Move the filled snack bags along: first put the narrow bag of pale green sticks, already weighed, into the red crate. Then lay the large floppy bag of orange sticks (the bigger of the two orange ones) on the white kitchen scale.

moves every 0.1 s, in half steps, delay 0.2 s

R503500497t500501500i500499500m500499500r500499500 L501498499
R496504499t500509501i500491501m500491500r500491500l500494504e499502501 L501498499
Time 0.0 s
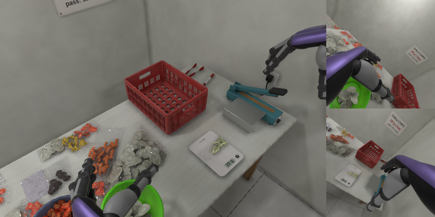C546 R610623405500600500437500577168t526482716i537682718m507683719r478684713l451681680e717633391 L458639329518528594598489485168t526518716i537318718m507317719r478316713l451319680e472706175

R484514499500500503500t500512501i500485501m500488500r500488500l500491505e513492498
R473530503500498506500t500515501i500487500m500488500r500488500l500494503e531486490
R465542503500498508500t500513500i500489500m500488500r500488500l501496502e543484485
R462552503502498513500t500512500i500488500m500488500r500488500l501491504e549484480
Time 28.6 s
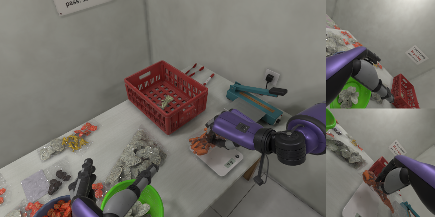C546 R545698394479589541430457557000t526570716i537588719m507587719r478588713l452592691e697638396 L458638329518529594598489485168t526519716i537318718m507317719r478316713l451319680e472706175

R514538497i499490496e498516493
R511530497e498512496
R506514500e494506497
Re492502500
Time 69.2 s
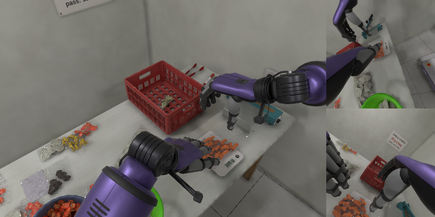C546 R542665411477595519436470570109t516483716i536618719m507618719r478614712l452617691e703617400 L506685339492599489444486418052t597318630i547249669m508232678r469246671l431289654e430640223

done
